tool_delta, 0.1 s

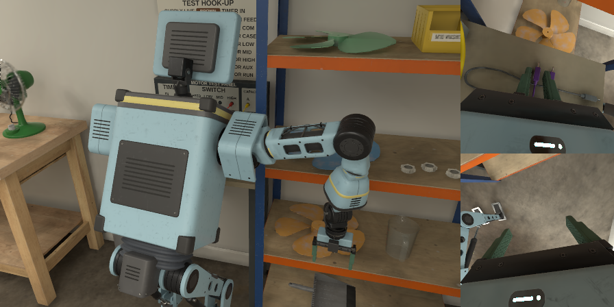R 330 898 966, 1 100 -1, 93 -1 -37, 110. L 51 764 1505, 65 74 -15, -22 0 -98, 24. Base. Camera 1611, -1 44 90, 100 3 0

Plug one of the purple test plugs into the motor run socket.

R500500500 L494500510500500500500 B500500500
